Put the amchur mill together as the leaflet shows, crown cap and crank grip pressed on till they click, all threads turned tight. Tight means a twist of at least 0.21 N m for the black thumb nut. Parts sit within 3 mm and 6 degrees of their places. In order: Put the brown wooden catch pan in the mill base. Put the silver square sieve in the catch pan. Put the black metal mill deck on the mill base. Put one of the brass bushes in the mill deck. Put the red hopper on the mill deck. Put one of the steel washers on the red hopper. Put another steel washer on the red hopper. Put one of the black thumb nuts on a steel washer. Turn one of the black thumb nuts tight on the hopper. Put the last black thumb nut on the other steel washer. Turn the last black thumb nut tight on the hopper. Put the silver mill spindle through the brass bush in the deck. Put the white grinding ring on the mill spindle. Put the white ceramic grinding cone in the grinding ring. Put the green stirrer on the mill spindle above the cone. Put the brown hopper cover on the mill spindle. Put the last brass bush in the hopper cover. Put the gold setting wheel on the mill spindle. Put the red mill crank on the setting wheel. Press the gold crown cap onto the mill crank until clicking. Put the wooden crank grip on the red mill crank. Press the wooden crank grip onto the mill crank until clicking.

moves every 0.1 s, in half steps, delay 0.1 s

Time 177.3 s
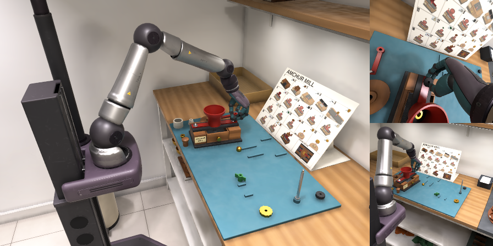C530 R548657529472596504595528488010t504535622i524559625m506561625r490543556l478542551e464557495

R490504500500522502500t512513497i498492497m499490496
R490504500500524502500t513511498i498493498m499491497
R490504500500526502500t513509498i498494498m500492497
R490504498500536502500t514508499
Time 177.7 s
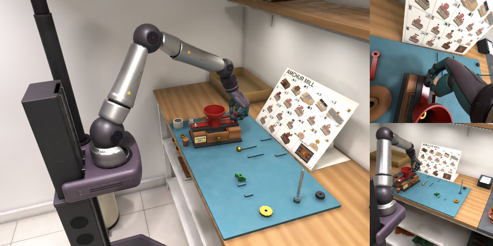C530 R548657529473596507593528477010t502536621i525558625m506562625r490543556l478542551e463558497

R490504500500548502500t514505500i498495498m500493497
R490504502500542502500m499494498
R492504506
Rt513505500i499494498
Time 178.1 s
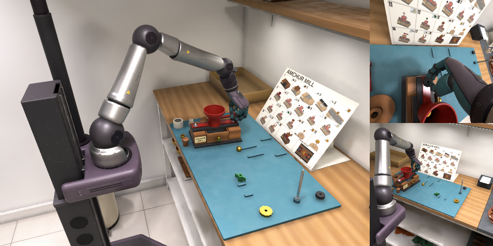C530 R548657528475596512586528457007t503537621i524559625m506560625r490543556l478542551e462559500

Rt513505500m500495498
hold
Rt513504500
R498498500500500500500
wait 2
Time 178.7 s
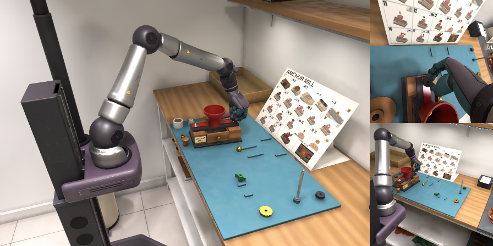C530 R548657528475596513585528455007t503537621i524559625m506559625r490543556l478542551e462560501

hold
hold
R498498498
Rt512506500i498493499m500495499
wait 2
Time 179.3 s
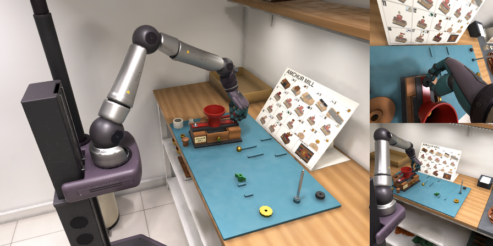C530 R548657527475596513585528455007t505536621i524558625m506557624r490543556l478542551e462560501

hold
R498498498500500500500
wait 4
Rt510506499i499495498m500499499r500500501l500500501
Rt510499501i499502499m500506500r500499502
Rt509491502i500510500m500513501r500498505l501498505
Rt509488502i501512500m500514502r500498508l501498508
